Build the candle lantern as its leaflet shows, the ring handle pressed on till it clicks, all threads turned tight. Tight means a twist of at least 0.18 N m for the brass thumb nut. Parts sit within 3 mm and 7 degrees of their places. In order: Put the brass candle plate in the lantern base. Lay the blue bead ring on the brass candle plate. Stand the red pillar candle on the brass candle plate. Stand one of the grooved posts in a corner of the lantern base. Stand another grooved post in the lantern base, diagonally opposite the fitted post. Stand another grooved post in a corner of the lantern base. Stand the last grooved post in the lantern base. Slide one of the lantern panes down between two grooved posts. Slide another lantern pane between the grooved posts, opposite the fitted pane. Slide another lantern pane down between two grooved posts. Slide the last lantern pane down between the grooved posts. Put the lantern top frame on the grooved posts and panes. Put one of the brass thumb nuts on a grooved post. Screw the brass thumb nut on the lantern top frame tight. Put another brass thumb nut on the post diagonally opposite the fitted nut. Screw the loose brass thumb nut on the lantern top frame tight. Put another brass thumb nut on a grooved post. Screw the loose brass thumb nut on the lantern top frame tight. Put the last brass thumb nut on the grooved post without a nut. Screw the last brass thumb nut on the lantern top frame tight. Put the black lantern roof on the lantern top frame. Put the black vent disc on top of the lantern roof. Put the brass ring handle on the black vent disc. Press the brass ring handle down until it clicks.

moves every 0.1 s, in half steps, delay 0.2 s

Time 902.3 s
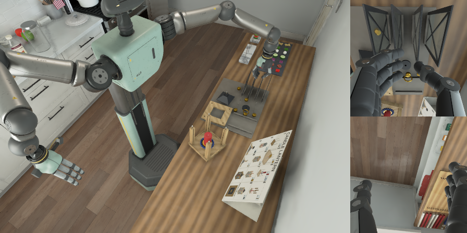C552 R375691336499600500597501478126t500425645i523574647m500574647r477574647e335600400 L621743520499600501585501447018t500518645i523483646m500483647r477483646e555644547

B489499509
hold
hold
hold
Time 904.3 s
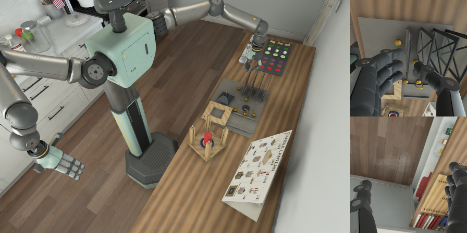C552 R374691339500600500598500481126t500425645i523574647m500574647r477574647e333600400 L614742532500600500587501452018t500518645i523483646m500483647r477483646e548644554

L498534502500502500500
L498544500502502500500
L500542500
L500532500
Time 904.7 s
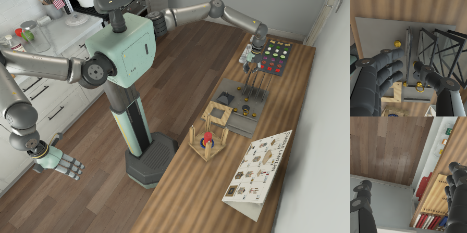C552 R373691339500600500598500481126t500425645i523574647m500574647r477574647e333600400 L614748532499600501587501451018t500518645i523483646m500483647r477483646e548647552

L498518500e505522494
Le500514498
hold
hold
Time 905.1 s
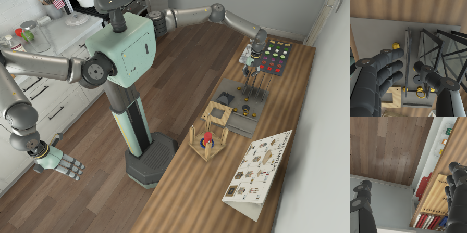C552 R374691339500600500598500481126t500425645i523574647m500574647r477574647e333599400 L614754532499600502587502451018t500518645i523483646m500483647r477483646e549652550

Lt500496500i500503500m500504500r500503500
Lt500495500i500504500m500505500r500504500
Lt500495500i500504500m500505500r500505500
Lt500495500i500504500m500506500r500505500
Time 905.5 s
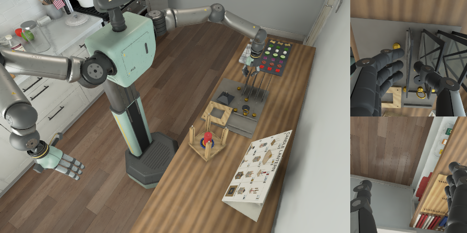C552 R373691339500600500598500481126t500425645i523574647m500574647r477574647e333599400 L614754532499600502587501451015t500517645i523484646m500484647r477484646e549652550

L498498502t500495500i500504500m500505500r500505500
Lt500495500i500504500m500506500r500505500
Lt500495500i500504500m500506500r500505500
Lt500495500i500505500r500505500
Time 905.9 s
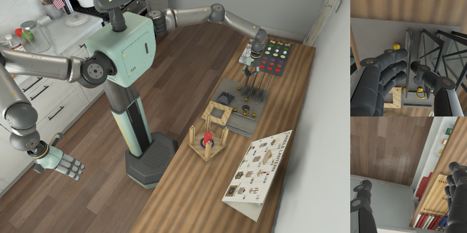C552 R373691339500600500598500481126t500425645i523574647m500574647r477574647e333599400 L614754532499600502587501451004t500512645i523489646m500490647r477490647e549652550

Lt500500499m500501499r500502500
Lt500498499i500500499m500503499
Lt500488494i500504498m500507497r500506497
Lt500478489i500508496m500512495r500510495
Lt500473484i500512494m500515492r500513493
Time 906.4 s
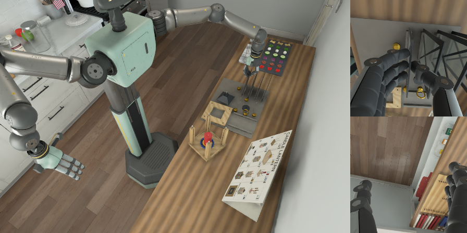C552 R373691339500600500598500481126t500425645i523574647m500574647r477574647e333599400 L614754532499600502587501451000t500510645i523492646m500493647r477493647e549652550

L498488502m500515493
L498470500r500513494
L496450498500498500500t500476486
L494438497
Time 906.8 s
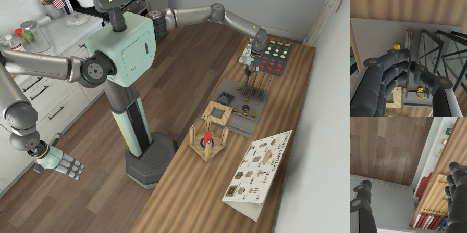C552 R374691339500600500598500481126t500425645i523574647m500574647r477574647e333599400 L614752532499600502587501451000t500508645i523493646m500493647r477493646e549650551

L487432489498496502500
L477430473498490502500
L464438456500484500500
L454446441500480500500e493468513
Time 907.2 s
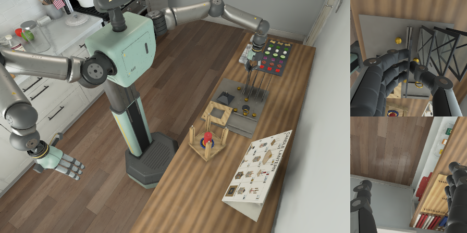C552 R373691339500600500598500481126t500425645i523574647m500574647r477574647e333599400 L612738529499600501589501454000t500508645i523493646m500493647r477493646e547644555

L444454426500474502500e496468502
L438464419500472502500e499470492
L435468413498470502500e502472484
L433470410498470504500e502470478
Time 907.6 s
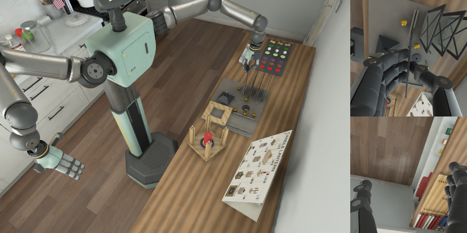C552 R373691339500600500598500481126t500425645i523574647m500574647r477574647e333599400 L603729516499600501595501468000t500508645i523493646m500493647r477493646e546639557

L433470412498470504500e503470472
L433470412498468502500e504470466
L435470413500468502500e504470460
L433470410500470504500m500516493r500514493e505472452
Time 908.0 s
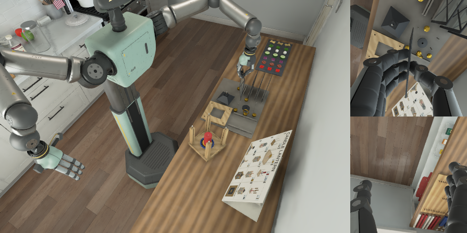C552 R373691339500600500598500481126t500425645i523574647m500574647r477574647e333600400 L587722495498600499600502493000t500508644i523493646m500493647r477493646e546631552

L435470413498470504500e503470448
L435470413498468502500e502470446
L435470415498470502500e498466441
L433470412498470504500e497468435
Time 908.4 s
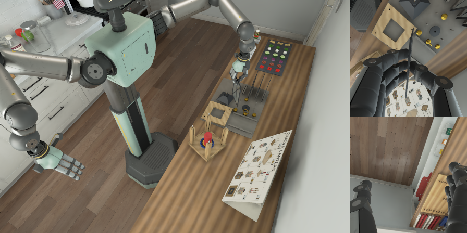C552 R373691339500600500598500481126t500425645i523574647m500574647r477574647e333600400 L575717477496600498599504513000t500508645i523493646m500494647r477493646e547626544

L435468413500468504500e497476433
L435470415500470502500e495482433
L435472415500470502500e487472430
L437470415498470504500e484472426
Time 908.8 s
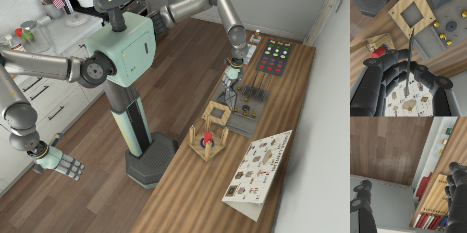C552 R373691339500600500598500481126t500425645i523574647m500574647r477574647e333599400 L559710456495600497593505538000t500508645i523493646m500494647r477493646e546618527

L440472421498472504500e485484432
L445476430500474502500
L456480443500478502500e486492446
L472484463498486502500e484482464
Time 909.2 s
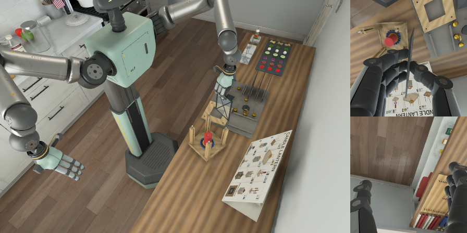C552 R373691339500600500598500481126t500425645i523574647m500574647r477574647e333599400 L547705439494600496584507554000t500508645i523493646m500494647r477493646e544614516

L484490482498492502500e486482478
L492494495
hold
L500498504
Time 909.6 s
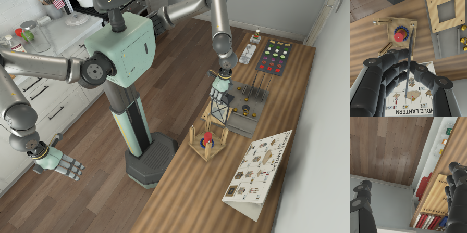C552 R373691339500600500598500481126t500425645i523574647m500574647r477574647e333599400 L542702431494600496578508562000t500508645i523493646m500494647r477493646e540611507

hold
hold
hold
L499498506
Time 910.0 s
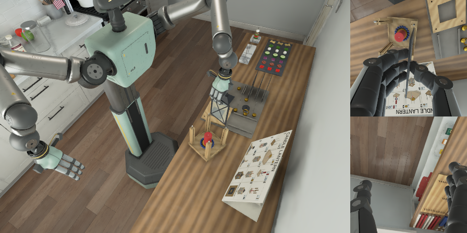C552 R373691339500600500598500481126t500425645i523574647m500574647r477574647e333599400 L542702431494600495578508562000t500508645i523493646m500494647r477493646e540611507

L499498508
hold
hold
hold
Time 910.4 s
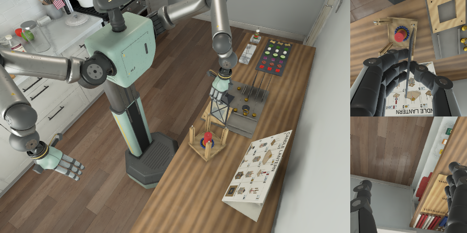C552 R373691339500600500598500481126t500425645i523574647m500574647r477574647e333599400 L542702432494600495578508562000t500508645i523493646m500494647r477493646e540611508

L502510502
L504520500500500502500
L504526502
L502522504
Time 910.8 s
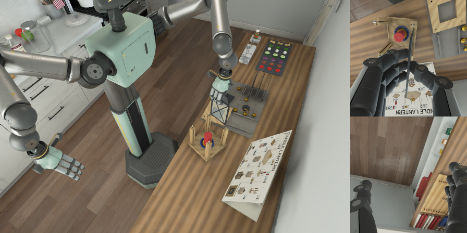C552 R373691339500600500598500481126t500425645i523574647m500574647r477574647e333599400 L542704432493600495578508562000t500508645i523493646m500494647r477493646e541611508

L500512504
hold
hold
L496500502
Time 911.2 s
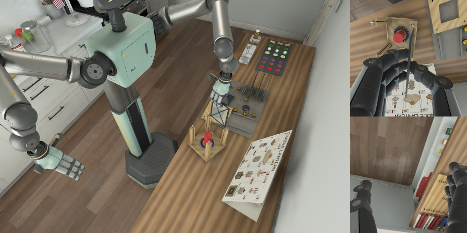C552 R373691339500600500598500481126t500425645i523574647m500574647r477574647e333599400 L543708432493600495578509562000t500508645i523493646m500494647r477493646e542614507

L496502502
L498504502
L500506502
L500508504i500511496m500516492
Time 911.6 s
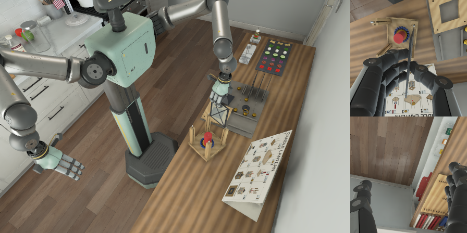C552 R373691339500600500598500481126t500425645i523574647m500574647r477574647e333599400 L542708431493600495578509562000t500508645i523493646m500494647r477493646e542614507

L500510504
L500510504
L498510504
L498506504
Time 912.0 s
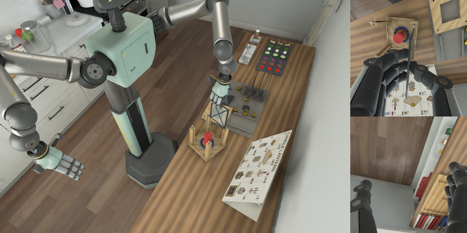C552 R373691339500600500598500481126t500425645i523574647m500574647r477574647e333599400 L542711431493600495578509562000t500508645i523493646m500494647r477494646e542616506

hold
hold
hold
L500512504
L500530504
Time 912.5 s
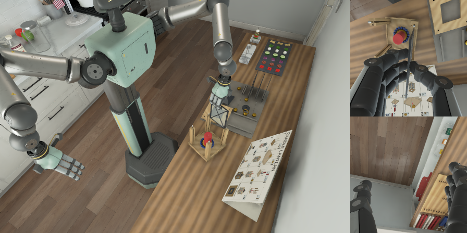C552 R373691339500600500598500481126t500425645i523574647m500574647r477574647e333599400 L542712431493600495578509562000t500508645i523493646m500494647r477494646e542617506

L500550504
L500562504
L502572504e508536485
L500576502t500477487i500512494e506538483
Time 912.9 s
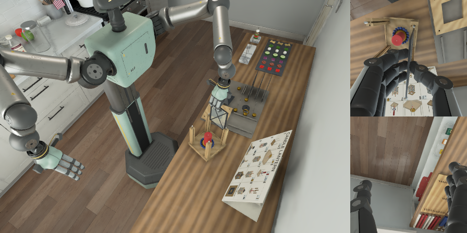C552 R373691339500600500598500481126t500425645i523574647m500574647r477574647e333599400 L542720431492600496578509562000t500508645i523493646m500494647r477494646e544623505

L498578504e506542483
L498576504
L500570504
L500564504
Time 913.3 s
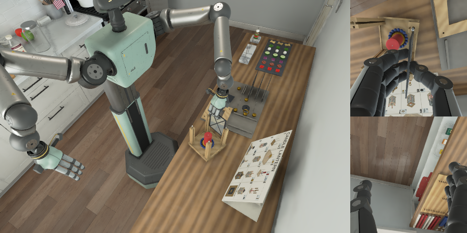C552 R373691339500600500598500481126t500425645i523574647m500574647r477574647e333600400 L542735431492600496578509562000t500508645i523493646m500494647r477494646e545629502

L500546504
L500532504
L500520504
L500512504
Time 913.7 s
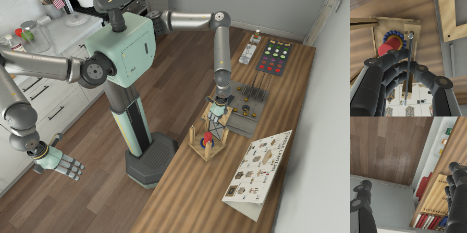C552 R373691339500600500598500481126t500425645i523574647m500574647r477574647e333599400 L542749432492600496578509562000t500508645i523493646m500494647r477494646e546638499

hold
hold
hold
L500504504t500482491i500509496m500513494r500511495
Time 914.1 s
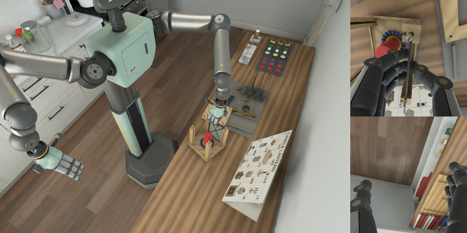C552 R373691339500600500598500481126t500425645i523574647m500574647r477574647e333599400 L542752432493600495578509562000t500508645i523493646m500494647r477494646e546640499

Lt500494498i500503499m500504499r500504499
Lt500501500i500499500m500499500r500499500
hold
Lt500501500i500499500
Lm500499500r500499500
L498500504t500503500i500497500m500497500r500497500
